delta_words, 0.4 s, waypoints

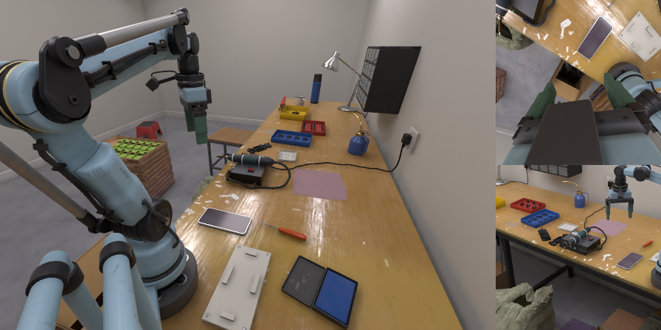R -141 211 561, 0 100 0, 45 0 -90, 94. Camera 493, 0 49 87, 100 0 0

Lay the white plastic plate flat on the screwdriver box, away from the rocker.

R right 7 down 10 away 7 tipaway 1 ccw 6 tipright 1 close 40
